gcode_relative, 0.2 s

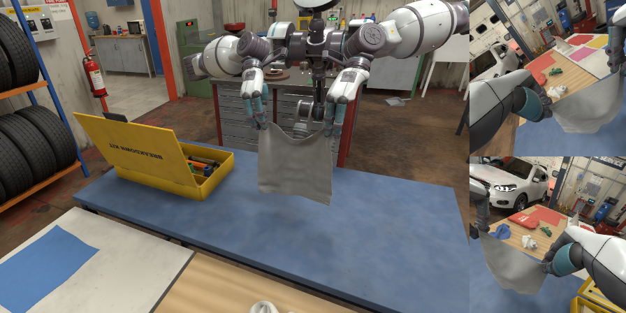R 832 0 316, 11 25 -96, 99 4 12, 0, tips 21 51 154, 30 67 155, 6 62 154. L 833 208 322, 14 -6 -99, -99 3 -14, 0, tips 19 -51 154, 31 -62 155, 6 -63 154. Base. Camera 1564 294 668, -76 -41 -51, -44 89 -7

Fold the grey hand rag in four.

T1 G91 G1 X1.9 Y-2.3 Z-4.7 A0.0 B0.0 C0.0 S0.2
T2 G91 G1 X2.3 Y1.8 Z-5.8
